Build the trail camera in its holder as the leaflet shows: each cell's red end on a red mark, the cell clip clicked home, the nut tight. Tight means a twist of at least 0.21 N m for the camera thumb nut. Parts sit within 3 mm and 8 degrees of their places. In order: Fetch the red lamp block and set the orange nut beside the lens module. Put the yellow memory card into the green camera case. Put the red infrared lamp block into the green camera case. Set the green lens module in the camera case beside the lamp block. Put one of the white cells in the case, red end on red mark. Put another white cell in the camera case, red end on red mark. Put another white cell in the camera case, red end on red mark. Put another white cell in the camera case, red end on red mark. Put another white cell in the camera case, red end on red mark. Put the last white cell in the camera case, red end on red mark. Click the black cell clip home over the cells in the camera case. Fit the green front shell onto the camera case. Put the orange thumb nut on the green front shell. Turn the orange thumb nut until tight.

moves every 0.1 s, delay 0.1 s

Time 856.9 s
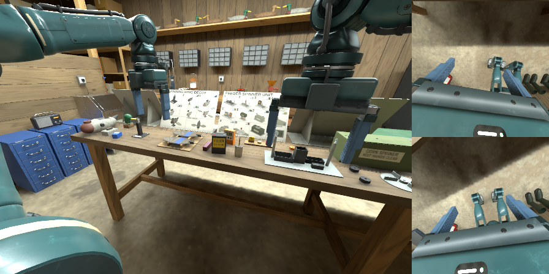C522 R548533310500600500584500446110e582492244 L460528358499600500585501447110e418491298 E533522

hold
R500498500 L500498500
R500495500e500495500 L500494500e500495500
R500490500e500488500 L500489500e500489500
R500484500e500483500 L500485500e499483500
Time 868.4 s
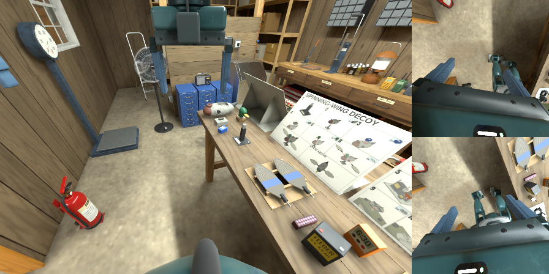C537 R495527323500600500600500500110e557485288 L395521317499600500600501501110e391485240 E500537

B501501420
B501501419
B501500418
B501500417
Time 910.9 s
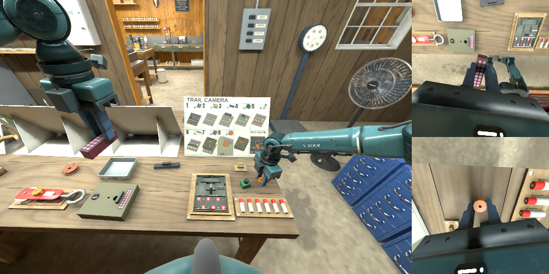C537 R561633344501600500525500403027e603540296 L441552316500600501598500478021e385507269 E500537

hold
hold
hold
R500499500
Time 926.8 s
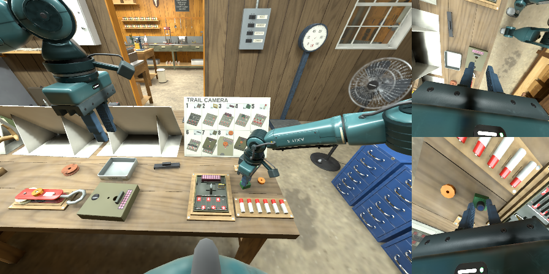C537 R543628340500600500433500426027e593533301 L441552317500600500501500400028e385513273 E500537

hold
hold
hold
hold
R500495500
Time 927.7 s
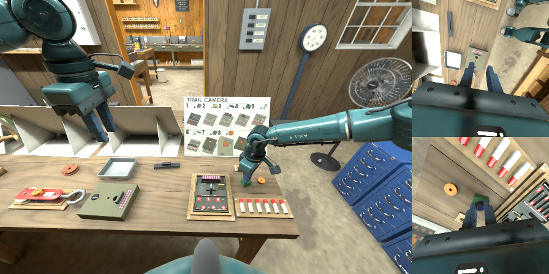C537 R543622340499600500433500426017e595530299 L441552317500600500501500400028e385513272 E500537

R490455499499501500500
R477464497499506499500e486479502
R462477495499511499500e473484509
R453488495499513500500e467491512
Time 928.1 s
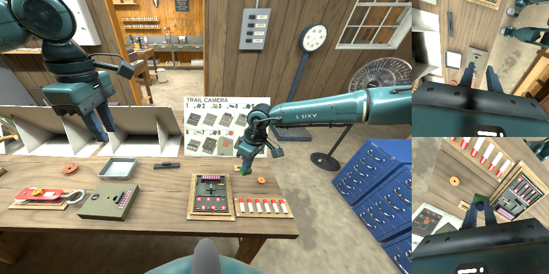C537 R537604339500600500430499429017e593521298 L441552317500600500501500400028e384513273 E500537

R451497495500514501500e463496513
R452506495500515500500
R455513495500514500500
R467523496500509501500 L500500500
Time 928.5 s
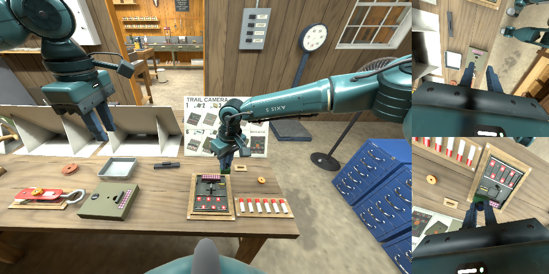C537 R517602337500600499416500445017e577519304 L441551317500600500501500400028e385512273 E500537

R482529498
R493525500
R498516501
R500507500
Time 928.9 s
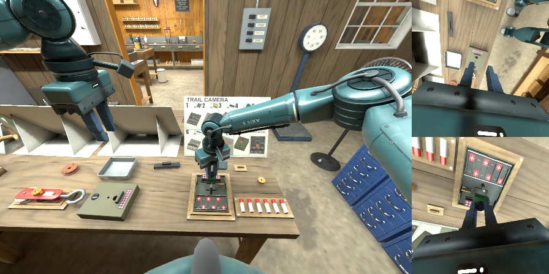C537 R507613336499600499412499452017e568525307 L441551317500600500501500400028e385512272 E500537

hold
R500500500
hold
hold
R501505500501499499500
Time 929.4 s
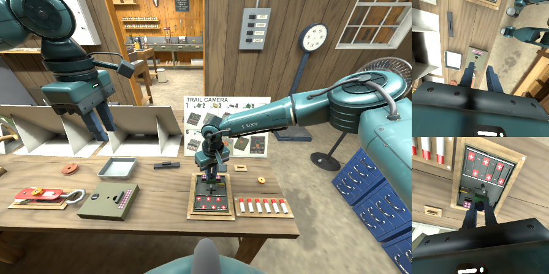C537 R507615336499600499412499452017e568526307 L442551317500600500501500400028e385512273 E500537

R501510500501498499500
R500512499
R500511500
R500510500
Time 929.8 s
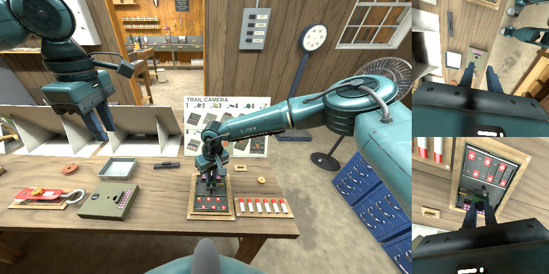C537 R507619336500600500413500451017e567528308 L442551317500600500501500400028e385512273 E500537

R500511500
R500511500
R500509500
hold
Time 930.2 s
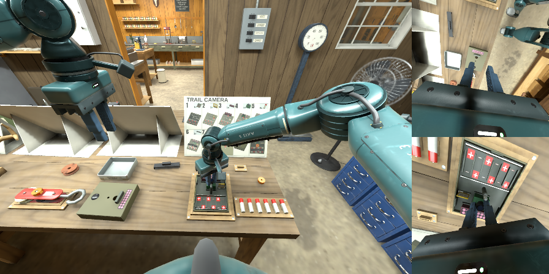C537 R507623336500600500413500451017e566531308 L441551317500600500501500400028e385512273 E500537

R500501500
hold
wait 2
R500500500500500500510
R500500500500500500505
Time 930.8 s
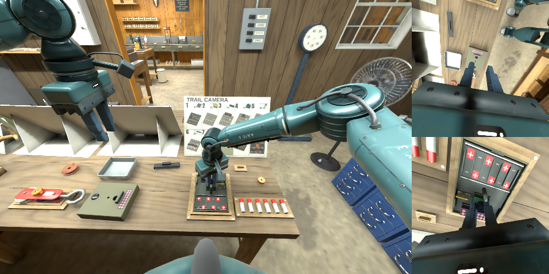C537 R507624336500600500413500451017e566531308 L441551317500600500501500400028e385512273 E500537

hold
hold
R500497500
R500491500
R501480500
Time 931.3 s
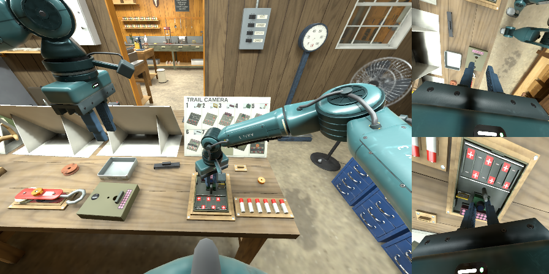C537 R507624336500600500413500451022e566531308 L441551317500600500501500400028e385512273 E500537

R502468499
R511463497500502500500
R526465492500506500500e527473489
R539476488500510500497e536475485
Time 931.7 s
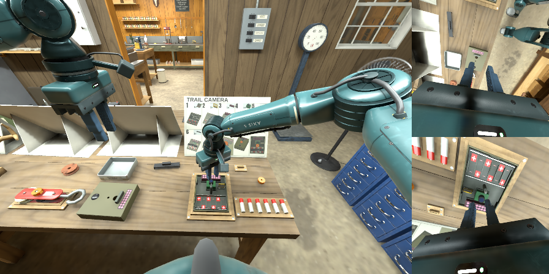C537 R509611335500600500412500452022e570524306 L442551317500600500501500400028e385512273 E500537

R546489486500511500500
R550497485499511500500
R551500485499512499500
R551501485499512499500e546505476
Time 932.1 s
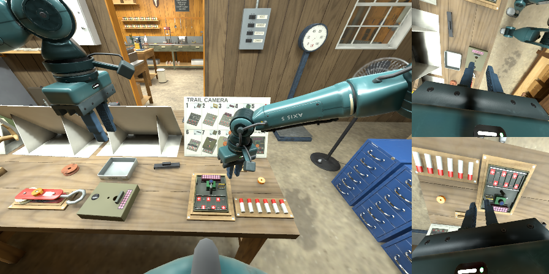C537 R528605329499600501406500466019e588516299 L441552317500600500501500400028e385513273 E500537

R551500485499512500500e550516472
R551501485500512500500e549518467
R551502485500512499500e543519465
R548508485499512499500e539522464
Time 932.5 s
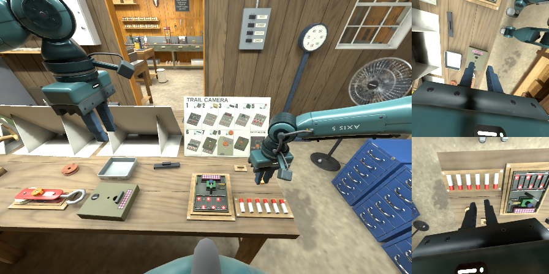C537 R551605322499600501401499484019e610521286 L441551317500600500501500400028e385513272 E500537

R544519486499511500500e531525467
R535530490500509500500e521525476
R522536494500504499500e509522490
R510533497e503518499
